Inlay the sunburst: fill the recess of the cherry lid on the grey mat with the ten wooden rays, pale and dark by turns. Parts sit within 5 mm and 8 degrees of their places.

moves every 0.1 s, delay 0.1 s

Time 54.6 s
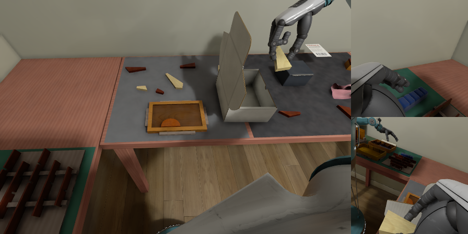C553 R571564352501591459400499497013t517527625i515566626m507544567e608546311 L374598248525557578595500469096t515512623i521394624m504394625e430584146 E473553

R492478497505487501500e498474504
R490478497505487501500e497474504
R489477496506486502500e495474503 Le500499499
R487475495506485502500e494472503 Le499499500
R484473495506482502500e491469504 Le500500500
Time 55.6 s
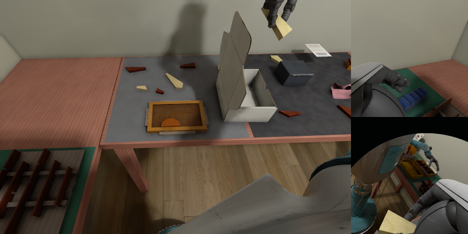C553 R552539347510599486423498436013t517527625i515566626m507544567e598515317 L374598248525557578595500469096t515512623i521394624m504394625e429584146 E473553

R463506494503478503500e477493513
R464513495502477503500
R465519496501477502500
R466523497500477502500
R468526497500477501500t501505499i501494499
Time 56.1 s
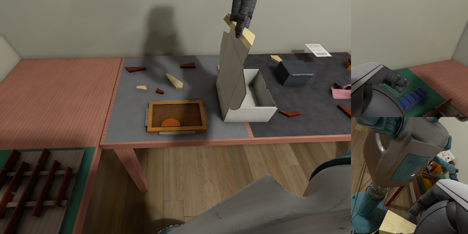C553 R534546345510599493456498410013t517527625i515566626m507544567e584514324 L374598248525557578595500469096t515512623i521394624m504394625e430584146 E473553

R469527497500477499500t501506499e465501514
R469527498499477497500m500500499
R470527498499478496500t500506499i501494498
R471528499500478496500
R472528499500478495500e455503506
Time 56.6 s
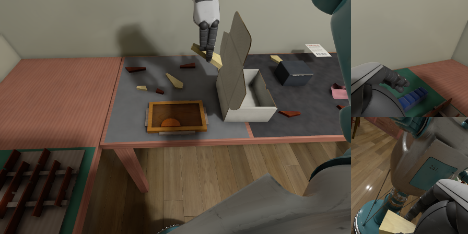C553 R519559344516599496492498400012t518527625i515566626m507544567e568516330 L374598248525557578595500469096t515512623i521394624m504394625e430584146 E473553

R473529499500478493500e452500502
R473529500501478492500e451502499
R474530501502478493500e451505497
R476530502503478493500e455508494
R478531502504478492500e457511492
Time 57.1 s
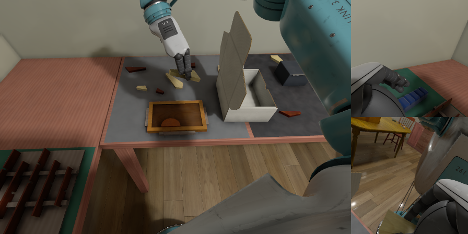C553 R505576345529595508535497406013t518527625i515566625m507544566e538519330 L374598248525557578595500470096t515512623i521394624m504394625e430583146 E473553

R480532503505478492500e459514491
R483534505505479493500t500505499i500495499
R487534507505479493500
R492535509506478494500t500506499
R496535511506478494500i501494499
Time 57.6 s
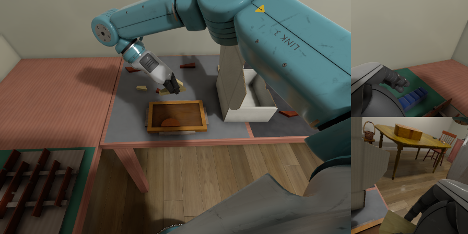C553 R497591348535590526565497424013t518527625i515566625m507544566e523527327 L374598248525557578595500469096t515512623i521394624m504394625e429583146 E473553

R500535513506478495500
R503536514505478496500
R504536514505477497500
R505537513505477498500
R505538512504477499500e509521504
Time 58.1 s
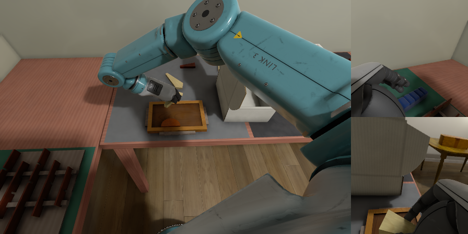C553 R498610356526584547590497456012t518527625i515566626m507544566e518536325 L374598248525557578595500469096t515512623i521394624m504394625e429583146 E473553

R505537510503478499500e515527506
R503532507502481500500e514525505
R502524504501486500500e510517503
R501512501t500504499i501495499e505508501
R500504500500498501500m500500501e501502500
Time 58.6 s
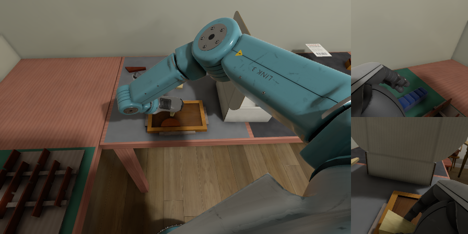C553 R499626360510582556599497487013t518527625i515566626m507544566e523547327 L374598248525557578595500469096t515512623i521394624m504394625e429583146 E473553

Re501500500
R500499500500500500500t500505499
hold
R500500500
R501502499498499501500
R501504498495499502500
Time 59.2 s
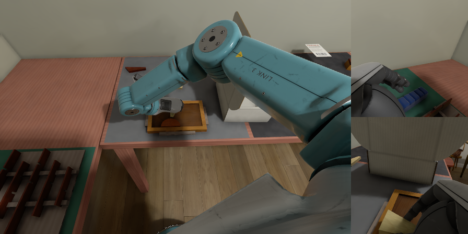C553 R499627360509582557599497488013t518527625i515566626m507543567e524548327 L374598248525557578595500469096t515512623i521394624m504394625e430584146 E473553

R501505500492499503500
R501505501492500502500
R501504503495500501500
R500502503
R500502502502500500500
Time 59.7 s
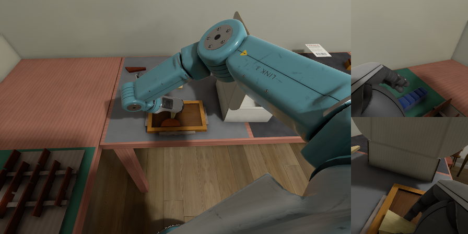C553 R499629360506588548599499489013t518527625i515566626m507543567e526548328 L374598248525557578595500469096t515512623i521394624m504394625e429584146 E473553

R499503500506500499500
R499505498508500499500
R499506497509500499500t500504499i500496499m500500501
R500506498506500499500t500502500i500498500
R500504499t500499500i500501500m500500499
